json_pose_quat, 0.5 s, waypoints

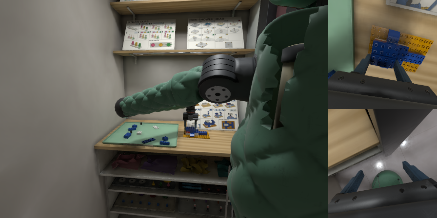R 423 -61 25, 34 0 -94, 0 -100 0, 110. L 664 429 54, 0 0 -100, 16 -99 0, 62. Base. Camera -505 241 472, 92 31 -22, 32 -95 0
{"right": {"position": [0.423, -0.061, 0.025], "rotation": [0.001, 0.985, 0.000, 0.174], "gripper": 0.110}, "left": {"position": [0.664, 0.429, 0.054], "rotation": [0.002, 0.997, 0.081, 0.000], "gripper": 0.062}, "base": [0.000, 0.000, 0.000]}

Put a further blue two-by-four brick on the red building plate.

{"right": {"position": [0.424, -0.061, 0.024]}, "left": {"position": [0.664, 0.430, 0.051], "rotation": [0.002, 0.997, 0.081, -0.004], "gripper": 0.052}}
